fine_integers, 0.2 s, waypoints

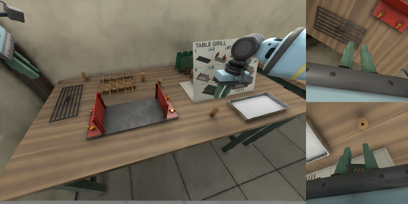R 566 -313 95, -6 -1 -100, -9 100 -1, 26. L 513 390 249, 25 1 -97, -84 -50 -22, 16. Base. Head 0 47. Camera 215 0 423, 69 0 -73, 0 -100 0
56633,-31295,9536,1330,-30773,170,2613,51267,39020,24903,-25891,14941,-3266,1616,0,0,0,3,8132

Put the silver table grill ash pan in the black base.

54512,-41006,10378,12456,-28630,329,2613,51275,39002,24889,-25887,14939,-3255,1616,-25,-23,0,-161,7960
